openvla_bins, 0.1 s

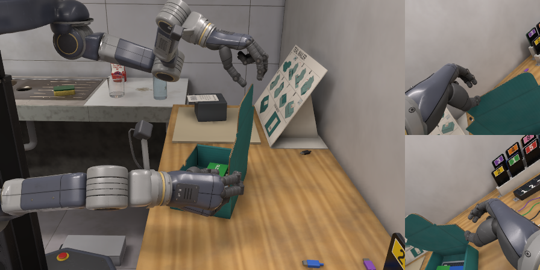R 43 81 740, 47 -7 88, 87 21 -45, 28, tips 15 25 124, 23 69 125, 7 68 125, -10 40 66, -21 39 59. L 115 -136 890, 44 86 24, -86 32 40, 28, tips 15 -25 124, 23 -68 125, 6 -69 125, -10 -40 66, -22 -39 60. Base. Camera 1335, 1 -92 -40

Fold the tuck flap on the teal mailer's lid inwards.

129 128 128 129 129 128 75 128 128 128 128 128 128 128 128 128 128 128 128 128 128 128 128 128 128 128 128 128 74 128 128 128 128 128 128 128 128 128 128 128 128 128 128 128 128 128 128
